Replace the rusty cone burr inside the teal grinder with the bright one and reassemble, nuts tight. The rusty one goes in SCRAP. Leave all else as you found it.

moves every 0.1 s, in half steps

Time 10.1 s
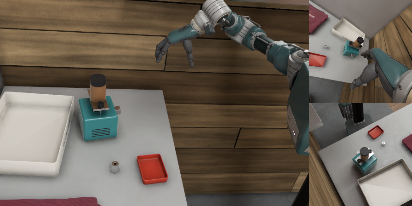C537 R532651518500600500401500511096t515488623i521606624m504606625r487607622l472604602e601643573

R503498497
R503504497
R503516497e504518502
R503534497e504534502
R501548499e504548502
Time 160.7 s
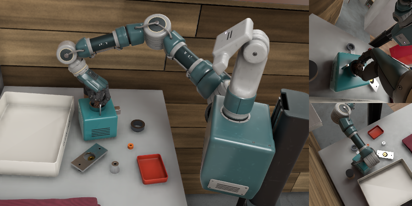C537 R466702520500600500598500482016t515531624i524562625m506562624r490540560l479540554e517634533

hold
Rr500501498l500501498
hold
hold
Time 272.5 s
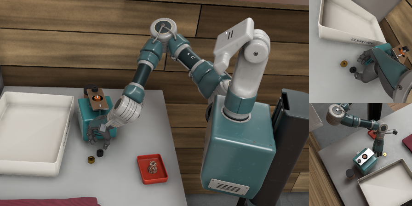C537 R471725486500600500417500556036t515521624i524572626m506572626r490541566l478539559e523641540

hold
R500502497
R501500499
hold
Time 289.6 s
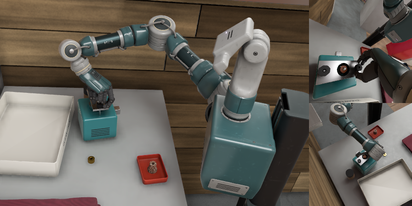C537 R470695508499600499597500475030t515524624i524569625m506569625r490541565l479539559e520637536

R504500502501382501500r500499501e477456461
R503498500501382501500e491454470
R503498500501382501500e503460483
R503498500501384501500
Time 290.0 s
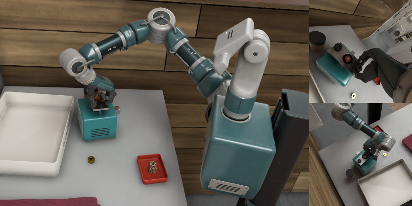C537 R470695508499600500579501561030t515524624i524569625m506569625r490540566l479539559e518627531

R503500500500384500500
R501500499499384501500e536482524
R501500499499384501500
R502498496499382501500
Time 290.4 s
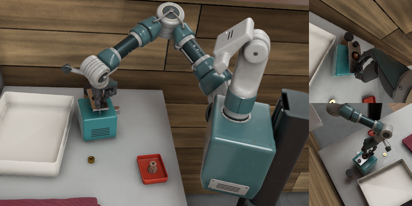C537 R470695509500600499511501599030t515524624i524569625m506569625r490540566l479539559e525624535

R500498497499382501500
R500498497500384503500
R500498497500384503500t500501500i500498500m500499500
R499500496500384503500t500504500i500496500m500496500
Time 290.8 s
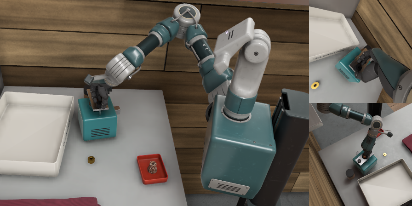C537 R469695509501600500435500576029t515524624i524568625m506568625r490540566l479539559e540628546

R497498497497384503500i500496500
R497498497497388503500t500504500i500496500m500496500
R497498497498394504500t500499500i500496500m500496500e580548532
R496498498498422504500i500496500
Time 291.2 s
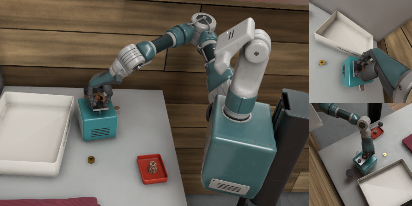C537 R469695509500600500401500511022t515526624i524563625m506563625r490540566l479539559e558638556

Ri500495500m501496500
R499498499499490501500i500495500m501496500
R500500497500500500500i500495500m500496501
R501500499t500505500i499499500m499500500
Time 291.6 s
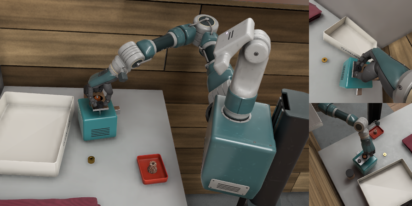C537 R468695509500600500400500502020t515524624i524559626m506559626r490540566l479539559e561640556

R503500500500510500500t500512497i499497498m499498498r500501498l500501499
R504502502500544497500t501518495i498494497m500495496r500500497l501500497e480510500
R504502502500582497500t501514497i499494498m500496498r500500497l501501497
R501502501500606497500t500510498r500500497
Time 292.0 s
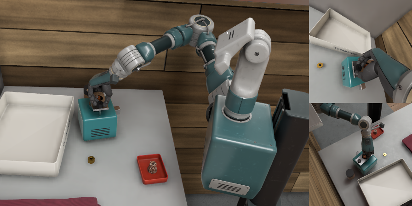C537 R469695509500600499408501538018t515527624i524560625m506559624r490540563l479539557e556640556

R503500503503614497500t501512497i498492497r500500497l501500498
R504502502503618497500t501514496i498492497m500495498r500500497l500500498
R506502503503620497500t502516496i498491497m500495498r500500497l500500498e401466445
R507502502503618497500i498492497r500500497l500500498
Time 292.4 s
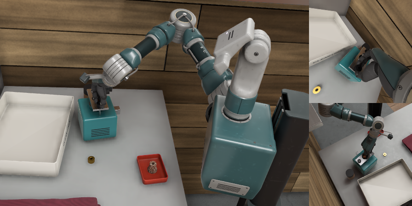C537 R469695509499600499463501593017t515526624i524559625m506559624r490540559l479540554e537633547

R507502502502618496500l500501498e419470439
R508502500502618496500t502517495r500501498l500501498e431470439
R507500499502620496500e443472443
R507502499502620496500
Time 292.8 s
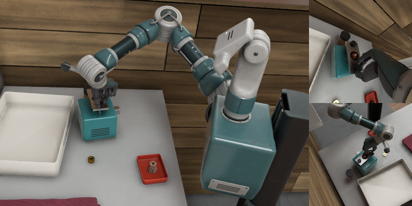C537 R470695509499600499532501595017t515526624i523559625m506558624r491541557l479540552e524627535

R506502497502618496500i499493498r499501499l500501499e463490461
R506500497501618499500
R504500496501618499500e483504485
R504500496500620497500t504517495r500502499
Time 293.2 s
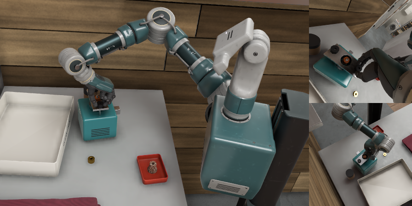C537 R470695508499600501590501543017t514526624i524558625m506559624r490542556l478541551e518627530

R503500494499620499500
R500500494500620500500
R500500494500618500500
R499500496499618499500
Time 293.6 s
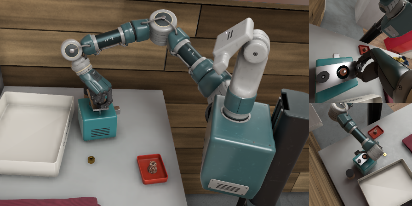C537 R470695507500600501593501464017t514527624i524559625m506559624r490543556l478541551e521630535

R499498496499618499500
R499498496500620500500e572526561
R497498497500620500500
R497498497499620501500e592524559
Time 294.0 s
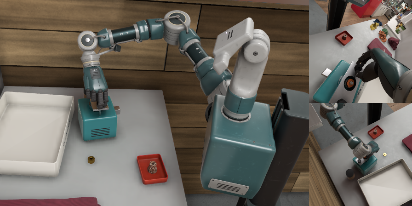C537 R470695507501600501539501408017t514527623i524560625m506560624r490543556l478541551e534634546

R496498498499618501500t503513497m500495498e596524552
R496498498500618503500t501505499i499497499m500498499e596530546
R496498498499614501500t500499500i500501500m500501500
R497496497499578501500t500499500e562516521
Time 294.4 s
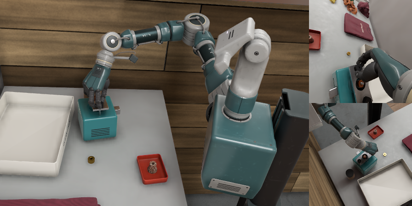C537 R469696508501600500454501411020t514526624i524561626m506561624r490543556l478541551e552638554

R499496499499530501500t500498500i500502500m500502500
R499498499501468501500t500498500i500502500m500502500
R503500497501418501500t500496500i500504500m500504500
R504500496499390501500t500497500
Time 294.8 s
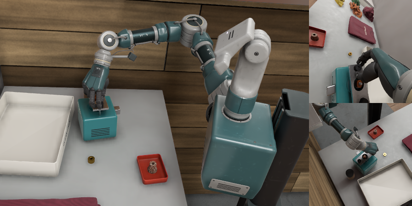C537 R469696508500600501481501402026t514523624i524564626m506564624r490543556l478541551e550640554

R504498499499384501500t501500500i500504500m500504500r500499501l500499501
R506496500499382501500t500502500i500504499m500504500r500499502l501498503e405494455
R506496500500382500500i499503500m500504501r500498506l501498505
R504498499500382500500t500501501r500499504e414488444
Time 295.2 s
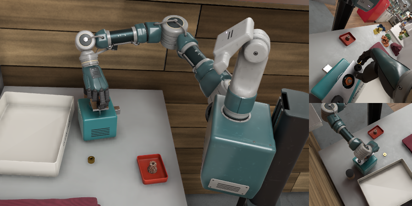C537 R469695508500600500558500418030t514524624i524569625m506568625r490541560l479539555e532639546

R504500499501382501500r500497504
R504500499501382501500r500498503l500500502
R504500499501382501500r500499503e450482454
R503500500501384501500r500500502l500500502e463460452
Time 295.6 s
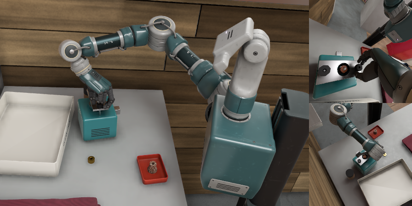C537 R470695508499600499599501485030t515524625i523569626m506569625r490539564l479539557e520637537

R503498500501384501500r500500502l500500502e477456461
R504498502501382501500r500500502e489452469
R503498500500382500500r500501501e500458480
R503498500500382500500r500501501
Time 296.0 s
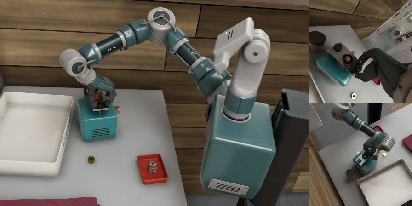C537 R470695508499600500585501553030t515524625i523569626m506569625r490540566l478539559e518627531

R501500499500384500500e525480512
R501500499499384501500
R501500499499384501500
R500498497499382501500
